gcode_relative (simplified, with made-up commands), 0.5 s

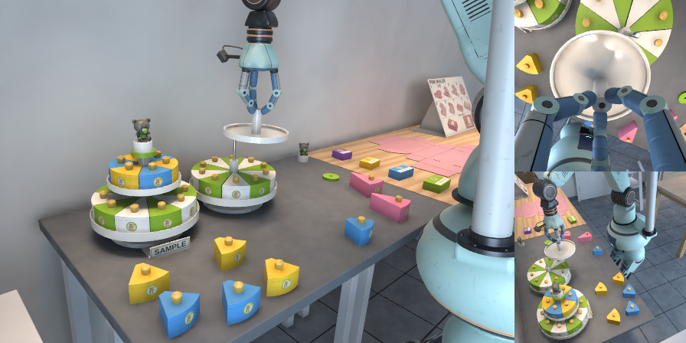R 451 185 279, -1 0 -100, 1 -100 0, 16, tips 0 -14 145, 15 6 145, -16 9 146. Base. Camera -232 819 455, 68 -65 -34, -67 -74 5

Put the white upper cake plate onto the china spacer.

G91 G1 X79.2 Y-7.3 Z9.1 A-0.1 B-0.1 C-0.8 S1.7
M100 (thumb) 0.0 -1.5 1.4
M100 (index) -0.1 2.5 -0.1
